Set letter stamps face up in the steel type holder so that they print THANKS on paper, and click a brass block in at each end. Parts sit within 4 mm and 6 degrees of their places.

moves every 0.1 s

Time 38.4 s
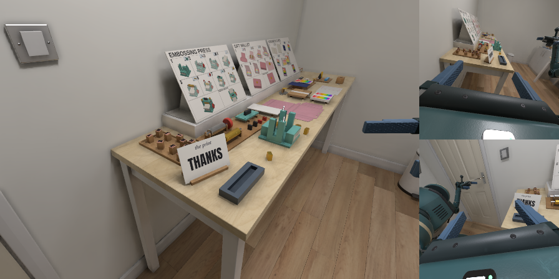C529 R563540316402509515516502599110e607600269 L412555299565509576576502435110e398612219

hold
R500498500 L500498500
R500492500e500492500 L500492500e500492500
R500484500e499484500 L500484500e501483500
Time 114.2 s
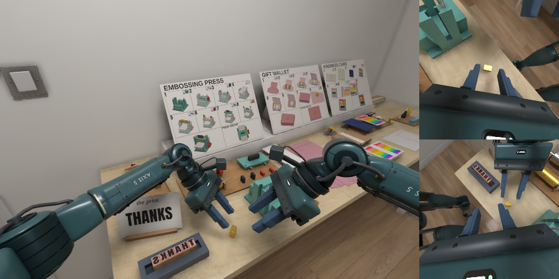C529 R522596328436577501502500600040e617570284 L512617347562574476465499406040e433575299

hold
hold
hold
L506511497500500500488
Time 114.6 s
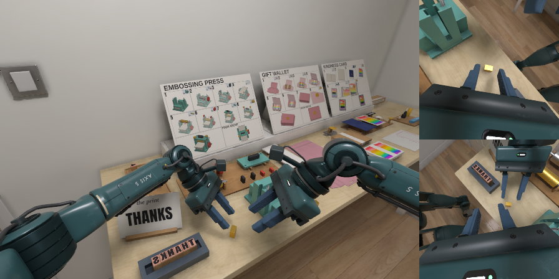C529 R522595328436577501502500600040e617570284 L512618347563574476465500406039e434576299

L511520495500501500500
L508519496
L503513498
L500507499
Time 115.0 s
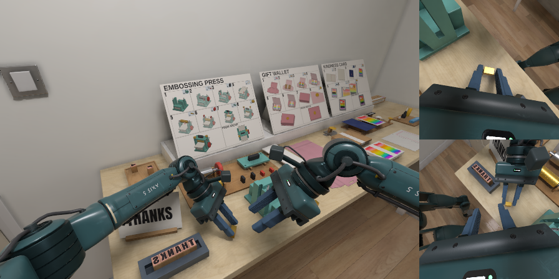C529 R522596328436577501502500600040e617570284 L515625345563574475464500407028e437579298

L500503500
hold
L500500500500500500484
hold
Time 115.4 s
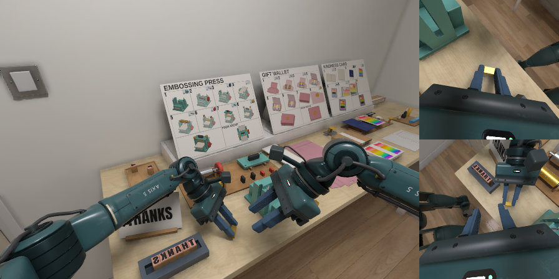C529 R522596328436577501502500600040e617570284 L515626345563574476464500407022e437579298

hold
hold
L500495500
L499486500
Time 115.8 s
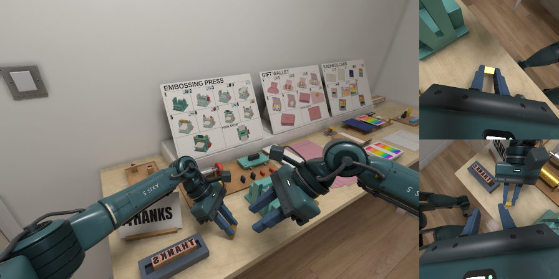C529 R522596328436577501502500600040e617570284 L515624345563574476464500407021e437579298

L497474499500498500500
L492463497500494500500
L485462493500489500500
L476470488500485500500
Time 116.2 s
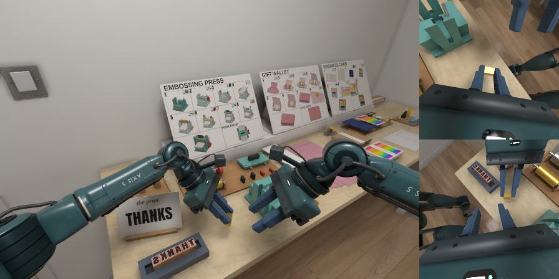C529 R522596328436576501502500600040e617570284 L510609343565575484476500403021e426575298

L469482484500484500500
L465493481499484499500
L463499480499483499500
L463501480500483500500
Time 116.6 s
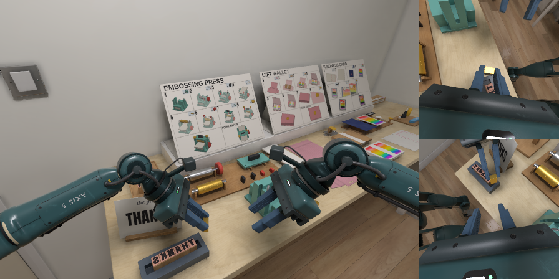C529 R522596328436576501502500600040e617570284 L494606335567574502502500400021e403576288

L463501480500484500500
L463501480499484500500
L462501480499483500500
L462502481500483500500
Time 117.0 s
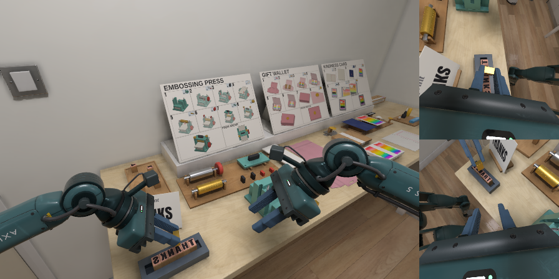C529 R522596328436576501502500600040e617570284 L477607326564574519528500404021e385576273

L463504481500484500500
L465508482500484500500
L473512486500487500500
L484513492499493500500
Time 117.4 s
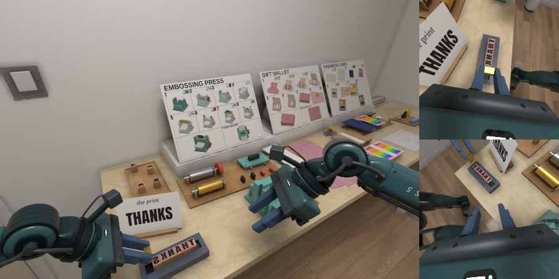C529 R522595328436576501502500600040e617570284 L464611320559574532547500412021e374573256

L493511497
L498505499500499500500
hold
hold
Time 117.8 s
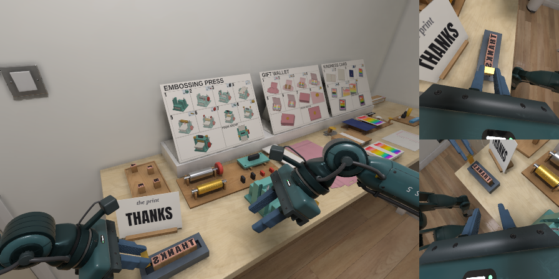C529 R522596328436577501502500600040e617570284 L463613319559574532548500412021e373573254

hold
L500501501
L501501502
L501503501500499500500
L500504501
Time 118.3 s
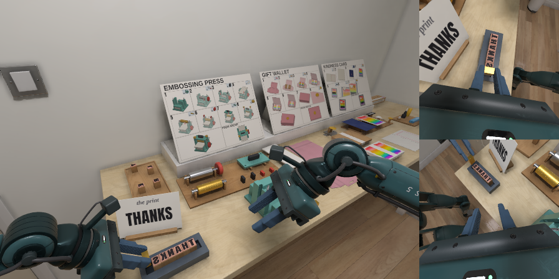C529 R522596328436577501502500600040e617570284 L463614319558574533549500413021e373574254

L500505500
L500506500
L501506500
L501505500
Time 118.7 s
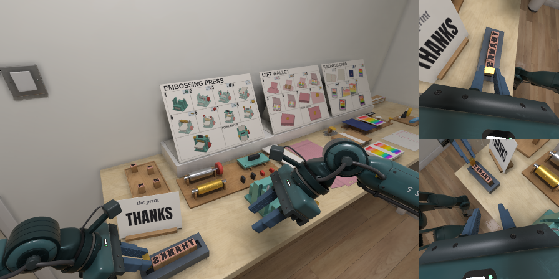C529 R522596328436577501502500600040e617570284 L464616320558574533549500413021e374575254

L501505500
L500505500
L500505500
L500505500
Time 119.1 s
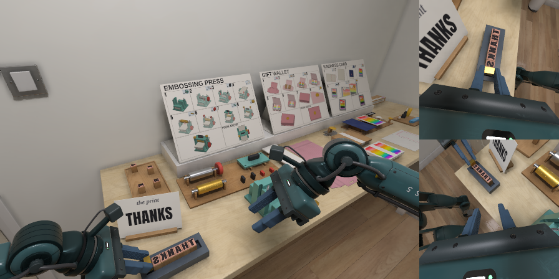C529 R522596328436577501502500600040e617570284 L464619320558574533549500413021e374576254

L500506500
L500506500
L500505500
L500505500
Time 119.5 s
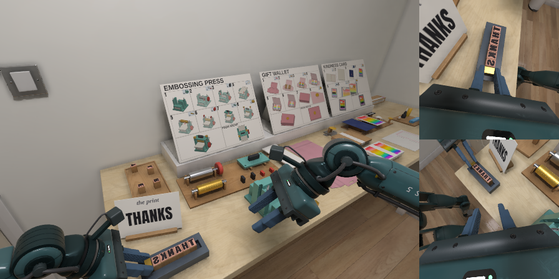C529 R522596328436577501502500600040e617570284 L464621320558574533549500413021e374577253

L500506500
L500506500
L500504500
hold
hold
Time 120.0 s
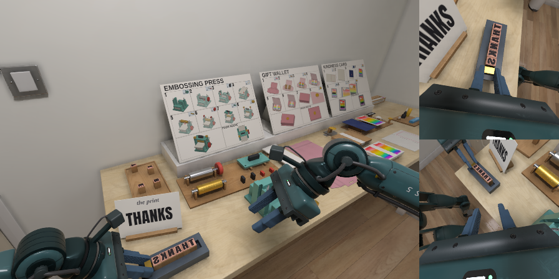C529 R522596328436577501502500600040e617570284 L463623320558574533549500413021e374577253

L500501501
L501500501
L501499501
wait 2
L501499501500500500515
L501499501500500500509
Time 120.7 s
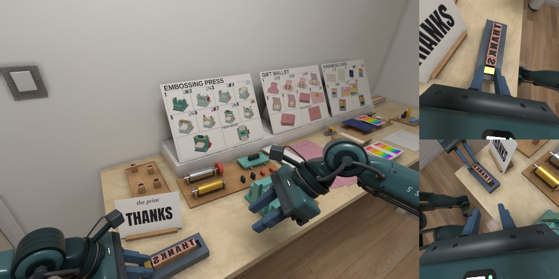C529 R522595328436577501502500600040e617570284 L464622319559574533549500413027e374577253

hold
hold
R503501502500502500500 L499496500
R509503506500505500500 L500487500
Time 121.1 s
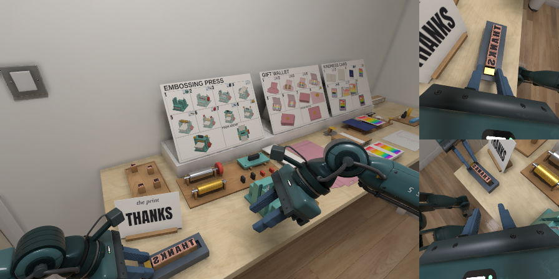C529 R523596329436576503505500600040e618570284 L464621320558574533549500413030e375577253

R518505512500510500500 L500475501500500501500
R526508517500514500500 L501464502
R531509520500517500500 L501458502499500502510
R532509521500517500500 L502458502e500484513
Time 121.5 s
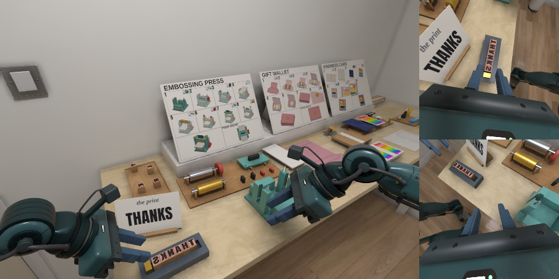C529 R535599337438576517526500597040e623566277 L464605320557576532549500413035e374572256

R533509521500517500500 L503464502499500501500e501485513
R533509521500517500500 L502476502499500501500
R533509521501518500500 L501487502
R533510520501518500500 L500495501
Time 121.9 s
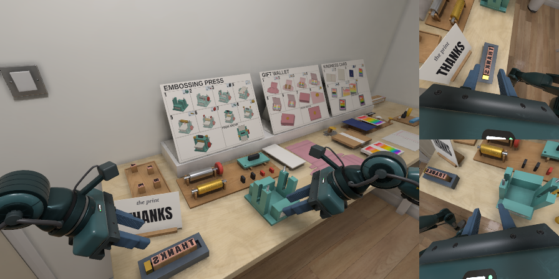C529 R549603346444576533551500586040e627561270 L465596321556577532549500413040e374568260

R533510520500517500500
R533509521500517500500
R534509521500518500500
R533510520500518500500
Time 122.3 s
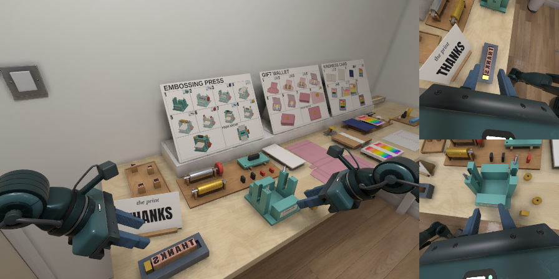C529 R564607355454576546572501570040e628557266 L465596321556577532549500413040e374568260

R534510520501517500500
R534510519501517500500
R532513518500517499500
R529515517500517499500
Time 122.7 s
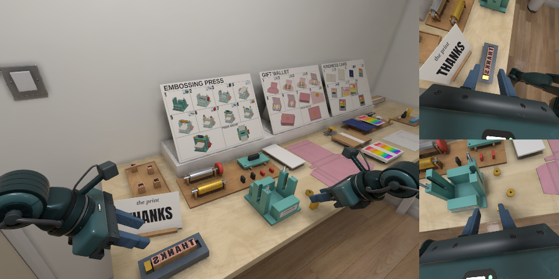C529 R578613364468576557587500549040e629557266 L465596321556577532549500413040e374568260

R522516513501513500500
R514515508500508500500
R507511504
R502505501
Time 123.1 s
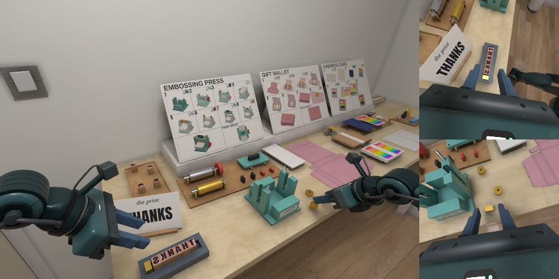C529 R584618367474576560592501540040e628560267 L465596321556577532549500413040e374568260

hold
hold
hold
R496509504500500500488
R493518507
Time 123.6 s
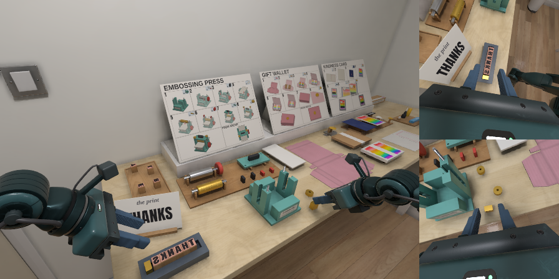C529 R583620367474576560592500540038e628561268 L465596321556577532549500413040e374568260

R494519505
R499513501
R500507499
hold
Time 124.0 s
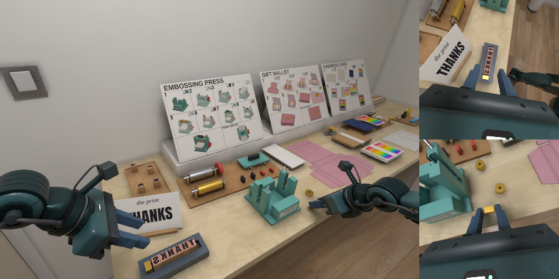C529 R582626369474576560592500540028e626565269 L465596321556577532549500413040e374568260

hold
hold
R500500500500500500484
hold
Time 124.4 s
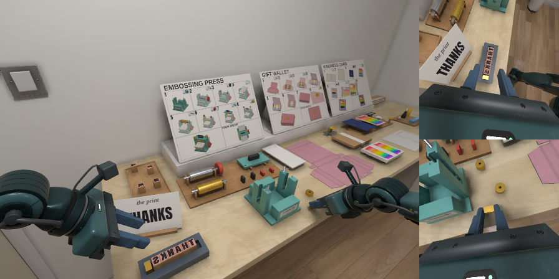C529 R582626369474576560592500540022e626565269 L465596321556577532549500413040e374568260

hold
hold
R500494500
R500484500
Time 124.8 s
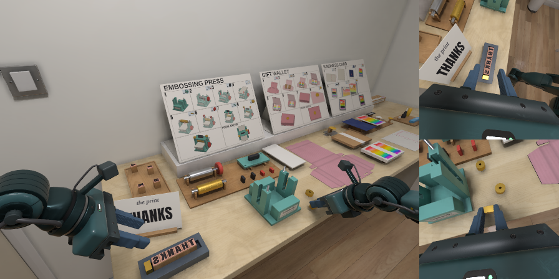C529 R582624368474576560592501540021e626565269 L465596321556577532549500413040e374568260

R499470500501498500500
R496458499500493500500
R493451499500488500500
R489451497500484500500
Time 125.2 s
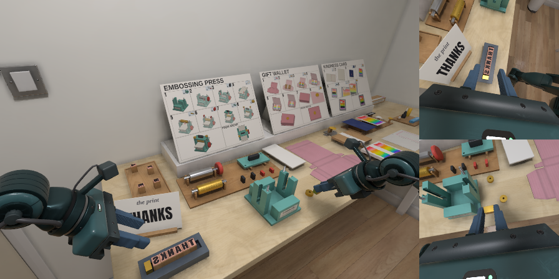C529 R580606368467576556586500551021e628559268 L465596321556577532549500413040e374568260

R483454495500482500500
R477457493500481501500
R470463490500481501500
R462472487500481500500e493504516
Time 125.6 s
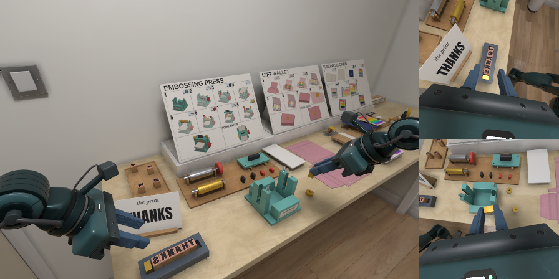C529 R568588364452576544568500574021e627559271 L465596321556577532549500413040e374568260

R456484485500481500500
R453494484500481501500
R452500483500482501500
R452503483500482500500
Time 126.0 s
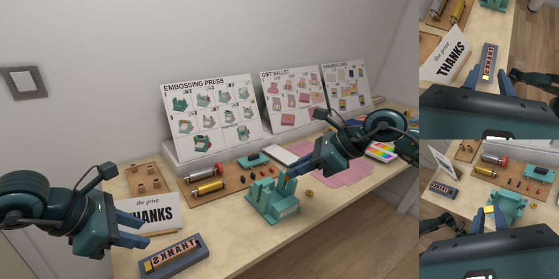C529 R548586356441575529544500590021e622564279 L465596321556577532549500413040e374568260

R452504483500481500500
R452503483499481500500
R452503482499482500500
R452503482500482501500
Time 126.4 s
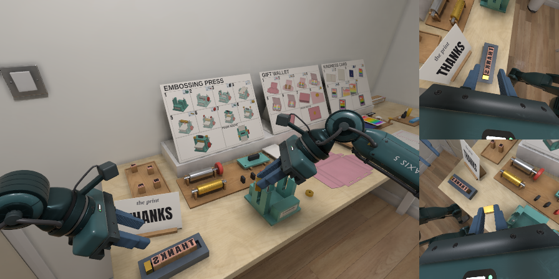C529 R526587349436576511517500599021e613570290 L465596321556577532549500413040e374568260

R453503482500481501500
R454504483500481500500
R454507483500482500500
R456511483500482501500
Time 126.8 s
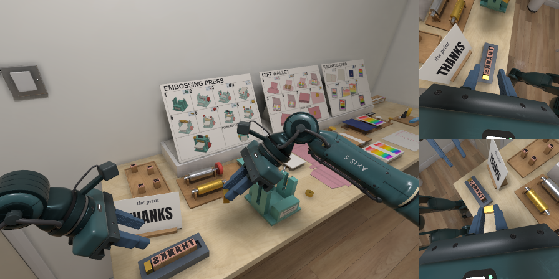C529 R506590341435576492488500599021e600575301 L465596321556577532549500413040e374568260

R460519484500481501500
R465528486500482500500
R474536488500482500500
R483541491500483500500
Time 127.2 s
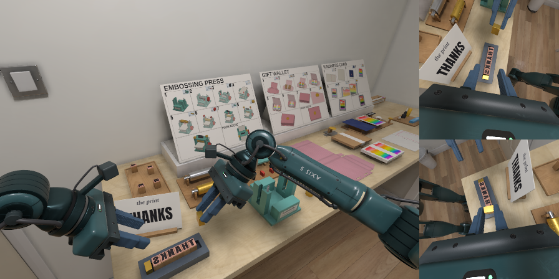C529 R493603335440575474461501592021e586581307 L465596321556577532549500413040e374568260

R491537495500487500500
R497527497500492500500
R500516498500496500500
hold
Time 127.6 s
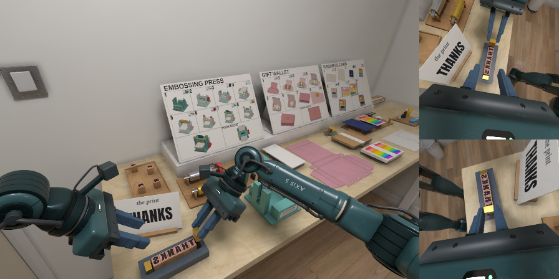C529 R491614334443575467451501587021e581585307 L465596321556577532549500413040e374568260

hold
R500500501
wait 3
R501500500
R501502500
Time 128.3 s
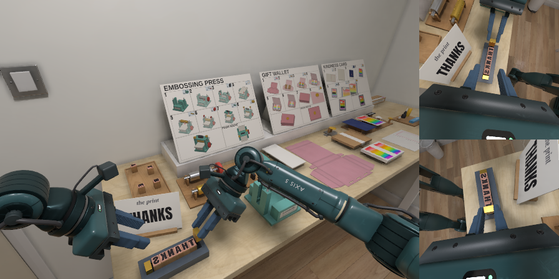C529 R491614334443575468451501587021e581585307 L465596321556577532549500413040e374568260

R501504500
R500505500
R499506499
R499506499
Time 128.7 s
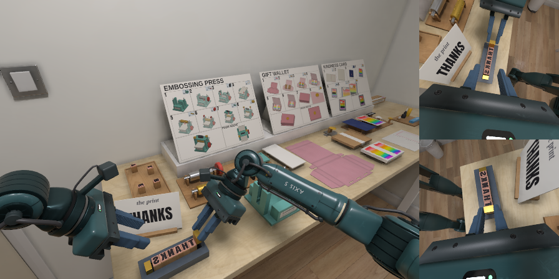C529 R491616334443575468451501587021e581586306 L465596321556577532549500413040e374568260

R499505499
R498505499
R499505499
R500505500
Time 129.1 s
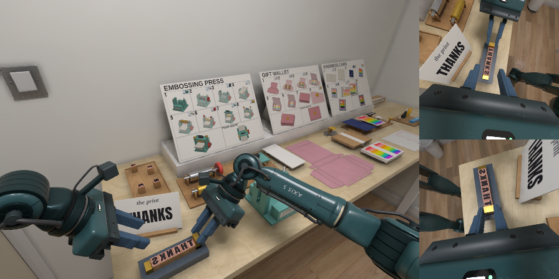C529 R490619334443575468451501587021e581587306 L465596321556577532549500413040e374568260

R500506500
R500506500
R500506500
R500507500
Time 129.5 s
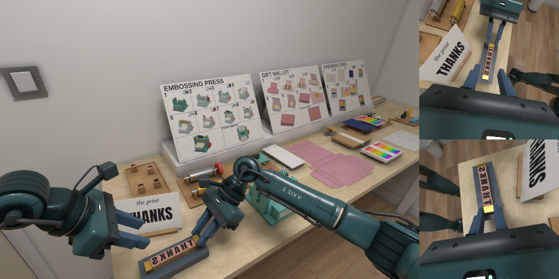C529 R490621334443575467451501587021e581588305 L465596321556577532549500413040e374568260

R500509501
R500505501
R500504500
R500504500
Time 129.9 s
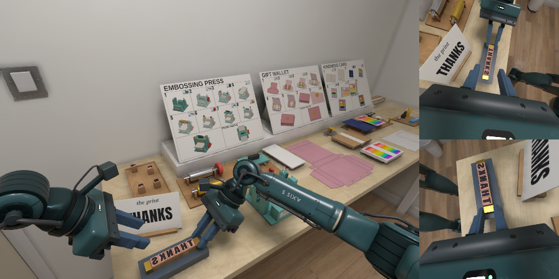C529 R491623334443575467451500587021e581589305 L465596321556577532549500413040e374568260

hold
hold
R499501500
R499500500
R499499500
R499499500500500500500
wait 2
R499499501500500500514
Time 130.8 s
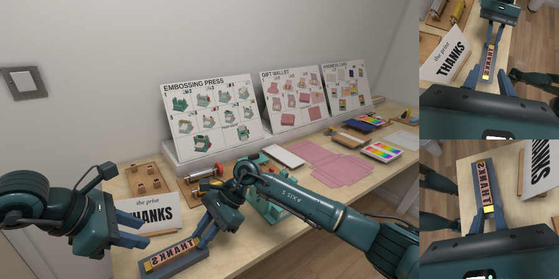C529 R491623334443575468451500587021e581588305 L465596321556577532549500413040e374568260

R499499500500500500509
hold
hold
R500496501
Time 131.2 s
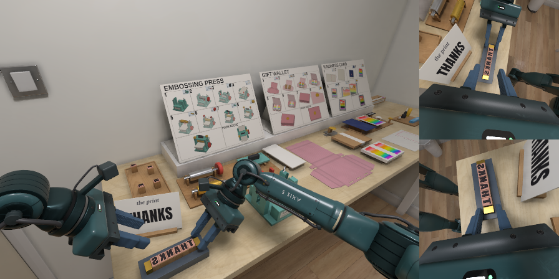C529 R490623334443575468451500587030e581588305 L465596321556577532549500413040e374568260

R500488501
R502477501
R505467502
R508462504500500500540
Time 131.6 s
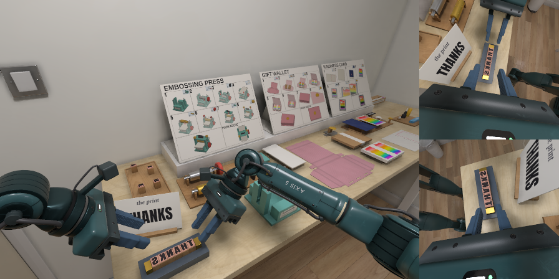C529 R491613334443576468451500587030e582585307 L465596321556577532549500413040e374568260

R510463507
R510470507
R508480504
R504488502
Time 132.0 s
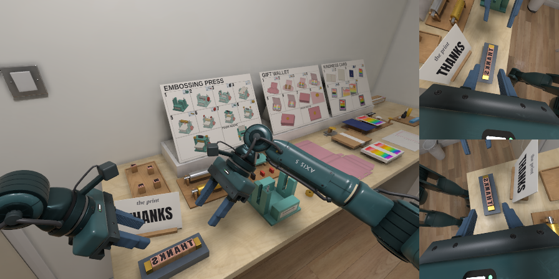C529 R496600337443576468451500587061e584579309 L465596321556577532549500413040e374568260

hold
hold
hold
hold
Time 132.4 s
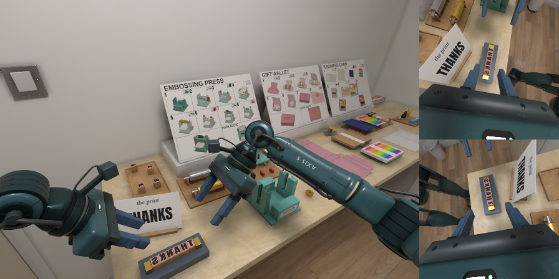C529 R496599337443576468451500587070e584578309 L465596321556577532549500413040e374568260

hold
hold
hold
hold
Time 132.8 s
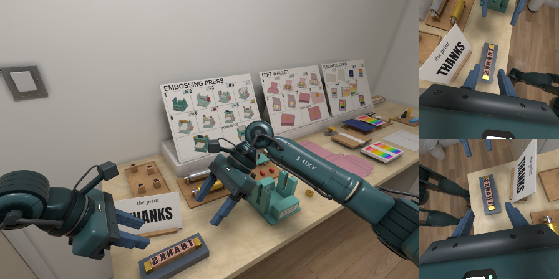C529 R496599337443576468451500587070e584578309 L465596321556577532549500413040e374568260

hold
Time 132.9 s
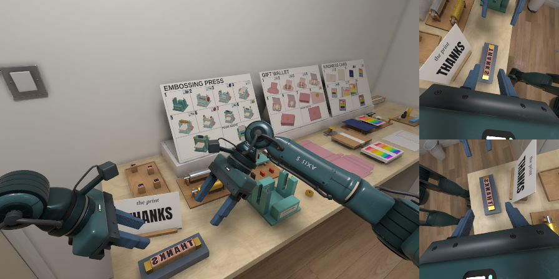C529 R496599337443576468451500587070e584578309 L465596321556577532549500413040e374568260

hold
hold
hold
hold
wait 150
done
